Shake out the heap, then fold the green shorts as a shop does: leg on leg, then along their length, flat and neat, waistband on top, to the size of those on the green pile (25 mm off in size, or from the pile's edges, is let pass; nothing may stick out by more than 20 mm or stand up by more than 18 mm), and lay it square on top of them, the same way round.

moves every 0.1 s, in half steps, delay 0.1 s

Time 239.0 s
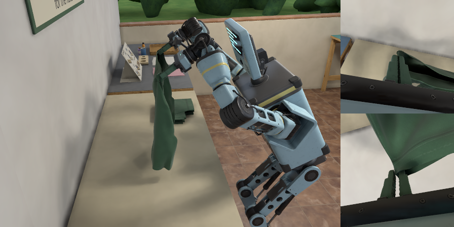C528 R479607626418557496505500400009e550619688 L485607539418557496495500600002e554626488

hold
hold
hold
hold
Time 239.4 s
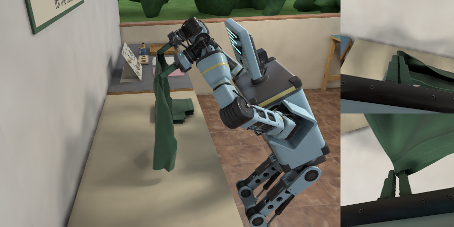C528 R479607626418557496505500400009e550619688 L485607539418557496495500600002e554626488

hold
hold
hold
hold
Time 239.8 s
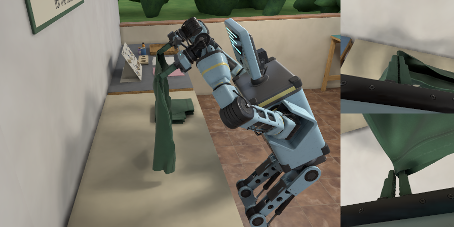C528 R479607626418557496505500400009e550619688 L485607539418557496495500600002e554626488

hold
hold
hold
hold
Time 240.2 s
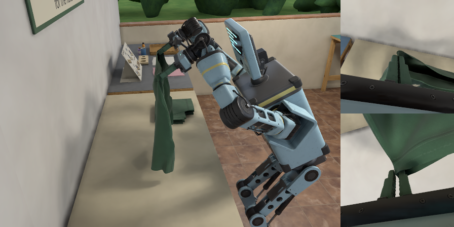C528 R479607626418557496505500400009e550619688 L485607539418557496495500600002e554626488

hold
hold
hold
hold
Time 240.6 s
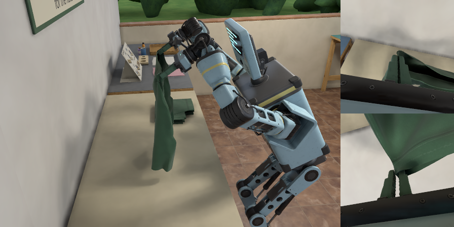C528 R479607626418557496505500400009e550619688 L485607539418557496495500600002e554626488

hold
hold
hold
hold
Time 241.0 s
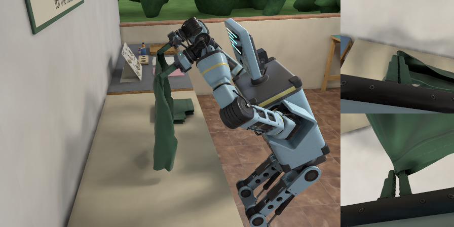C528 R479607626418557496505500400009e550619688 L485607539418557496495500600002e554626488

hold
hold
hold
hold
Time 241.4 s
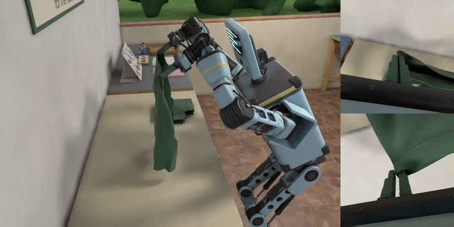C528 R479607626418557496505500400009e550619688 L485607539418557496495500600002e554626488

hold
hold
hold
hold
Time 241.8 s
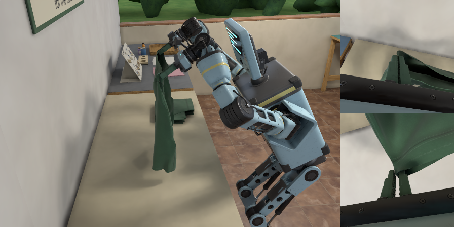C528 R479607626418557496505500400009e550619688 L485607539418557496495500600002e554626488

hold
hold
hold
hold
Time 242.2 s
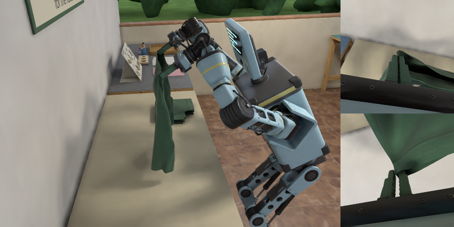C528 R479607626418557496505500400009e550619688 L485607539418557496495500600002e554626488

hold
hold
hold
hold
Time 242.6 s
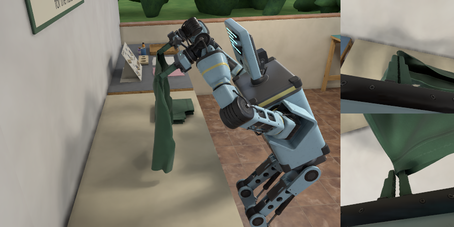C528 R479607626418557496505500400009e550619688 L485607539418557496495500600002e554626488

hold
hold
hold
hold
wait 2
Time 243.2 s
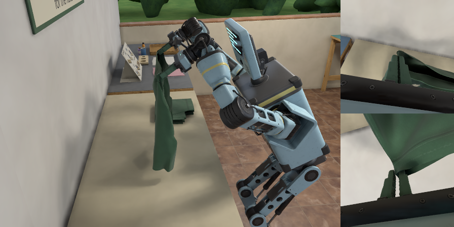C528 R479607626418557496505500400009e550619688 L485607539418557496495500600002e554626488

hold
hold
hold
hold
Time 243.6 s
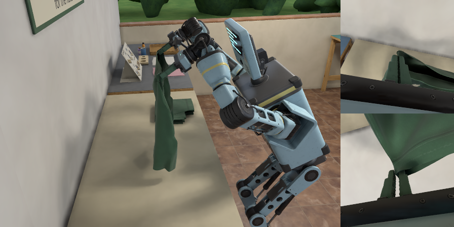C528 R479607626418557496505500400009e550619688 L485607539418557496495500600002e554626488

hold
hold
hold
hold
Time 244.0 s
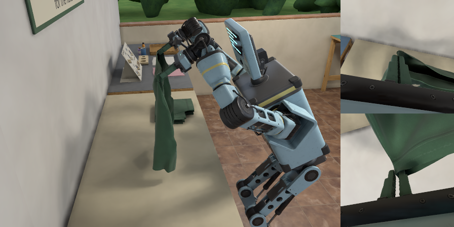C528 R479607626418557496505500400009e550619688 L485607539418557496495500600002e554626488

hold
hold
hold
hold
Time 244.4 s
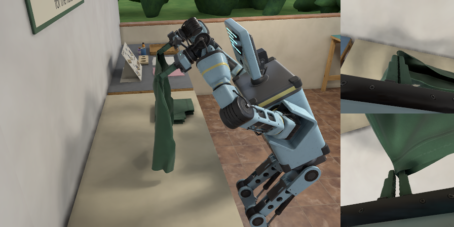C528 R479607626418557496505500400009e550619688 L485607539418557496495500600002e554626488

hold
hold
hold
R500498503 L500496497
R502496504 L501496496
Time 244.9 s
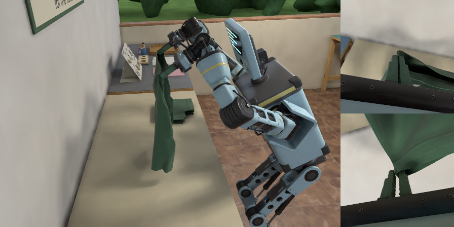C528 R479607626418557496505500400009e550619688 L484607539418557496495500600002e554626488

R500494506 L501496496
R500496506 L501494496
R500496506 L500494494
R502486504501500501500 L500486494
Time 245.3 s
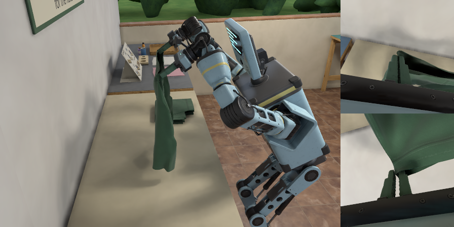C528 R479606628418557496505500400009e550619688 L485606538418557496495500600002e554626488

R500438503502500510500 L500440497499498510500
R500408500499500516500e503478470 L501408499499498516500
R504490501499500504500e487512493 L504490498502500504500
R501582501501500490500e481542523 L501580499501500490500
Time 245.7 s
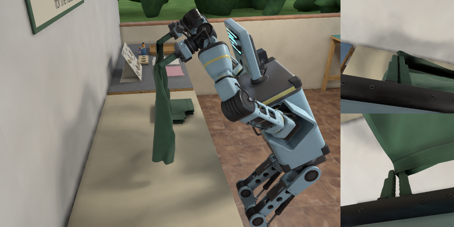C528 R480594628415552495506500400009e551615684 L485594538415552496495500600002e555621492

R492522500501500499500e496510507 L491522497499500499500
R496428502499500510500 L496430499499500510500
R510480501500500503500 L511480500500500503500e506488503
R510582501501500490500 L508582500501498490500e493538472
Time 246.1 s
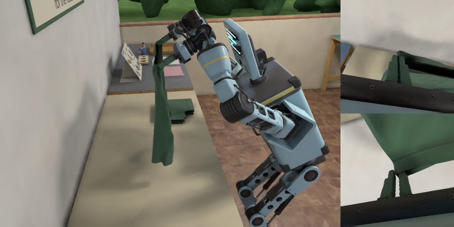C528 R479594628415552495506500400009e550617684 L484594538415552496495500600002e555622491

R493586502501500487500 L493586499501498487500
R490528502 L490530499
R501494501 L504494498
R508488500 L510486498
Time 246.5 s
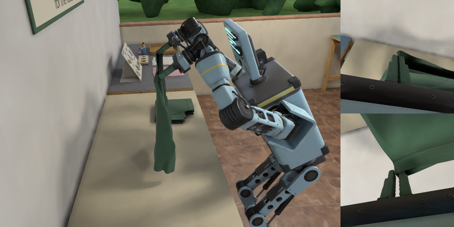C528 R478607628418557495506500400009e548622688 L484607538418558496495500600002e554627488

R504494501
hold
hold
hold
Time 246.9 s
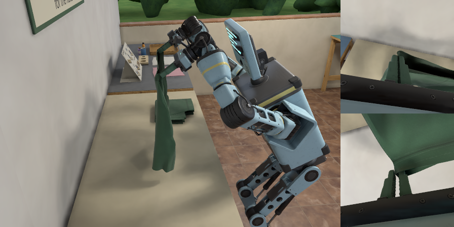C528 R479606628418557495506500400009e548621687 L484606538418557496495500600002e554626488

R503498500 L503498500
hold
hold
hold
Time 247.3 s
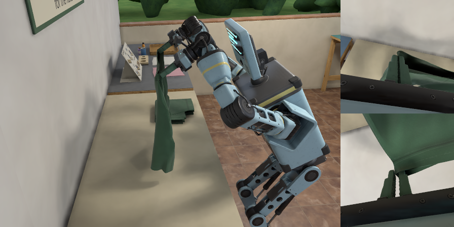C528 R479606628418557495506500400009e548621687 L485605538418557496495500600002e554626488

hold
hold
hold
hold
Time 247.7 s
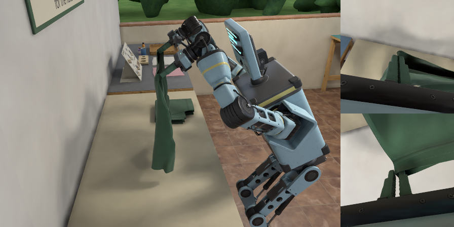C528 R479606628418557495506500400009e548621687 L485605538418557496495500600002e554626488

hold
hold
hold
hold
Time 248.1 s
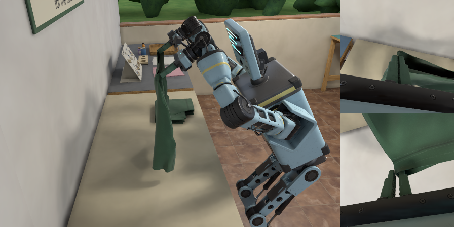C528 R479606628418557495506500400009e548621687 L485605538418557496495500600002e554626488

hold
hold
hold
hold
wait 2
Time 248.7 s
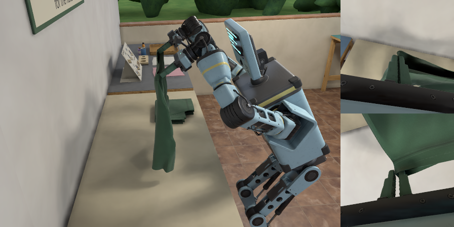C528 R479606628418557495506500400009e548621687 L485605538418557496495500600002e554626488

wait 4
R467486500500502506500 L466486498499500507500
R426474497499502513500 L425476495499500513500
R378478492499500518500 L378478492499500518500
R344486491499500524500e468512437 L344484491499500524500e470510552
